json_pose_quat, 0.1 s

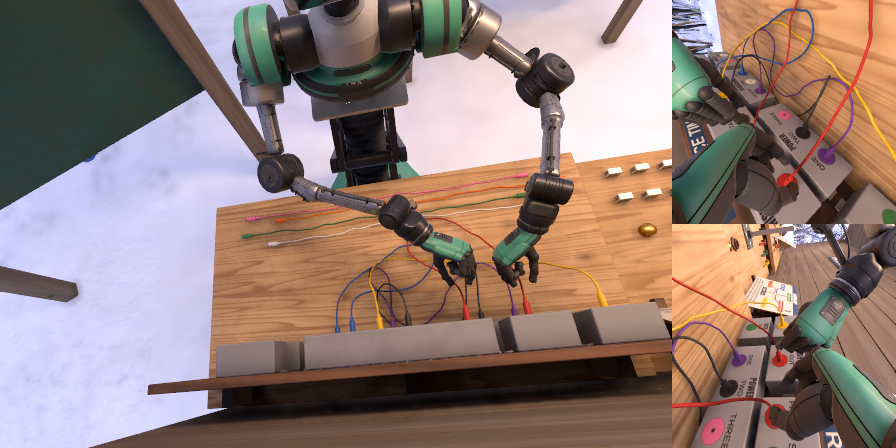R 595 175 182, 75 11 -65, 8 96 25, 13, tips 16 28 124, 15 67 125, 7 43 69, -10 41 61, -21 39 57. L 610 309 178, 72 30 -62, -8 93 36, 12, tips 15 -27 124, 17 -67 125, 6 -43 73, -10 -41 63, -22 -40 57. Base. Camera 750 26 1021, -37 -14 -92, 8 98 -18
{"right": {"position": [0.595, 0.175, 0.182], "rotation": [0.408, 0.088, 0.903, 0.099], "gripper": 0.013, "thumb": [0.016, 0.028, 0.124], "index": [0.015, 0.067, 0.125], "middle": [0.007, 0.043, 0.069], "ring": [-0.010, 0.041, 0.061], "little": [-0.021, 0.039, 0.057]}, "left": {"position": [0.610, 0.309, 0.178], "rotation": [0.395, 0.038, 0.899, 0.183], "gripper": 0.012, "thumb": [0.015, -0.027, 0.124], "index": [0.017, -0.067, 0.125], "middle": [0.006, -0.043, 0.073], "ring": [-0.010, -0.041, 0.063], "little": [-0.022, -0.040, 0.057]}, "base": [0.000, 0.000, 0.000]}

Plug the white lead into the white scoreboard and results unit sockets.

{"right": {"position": [0.552, 0.149, 0.190], "rotation": [0.424, 0.152, 0.890, 0.077], "thumb": [0.015, 0.027, 0.125], "index": [0.015, 0.066, 0.125], "middle": [0.006, 0.043, 0.071], "ring": [-0.010, 0.041, 0.063], "little": [-0.021, 0.040, 0.059]}, "left": {"position": [0.572, 0.313, 0.186], "rotation": [0.405, -0.038, 0.893, 0.191], "gripper": 0.013, "index": [0.016, -0.067, 0.125], "ring": [-0.010, -0.041, 0.065], "little": [-0.022, -0.040, 0.059]}, "base": [0.000, 0.000, -0.001]}
